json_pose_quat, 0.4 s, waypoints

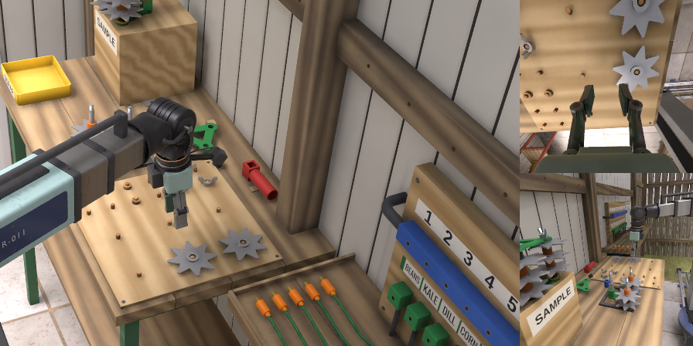R 306 -543 55, 0 -8 -100, -100 4 0, 40. Base. Camera -866 -1 1184, 67 -41 -62, -46 -88 10
{"arm": {"position": [0.306, -0.543, 0.055], "rotation": [0.029, 0.691, -0.722, 0.030], "gripper": 0.040}, "base": [0.000, 0.000, 0.000]}

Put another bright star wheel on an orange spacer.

{"arm": {"position": [0.242, -0.555, 0.032], "rotation": [0.002, 0.689, -0.725, 0.001]}}
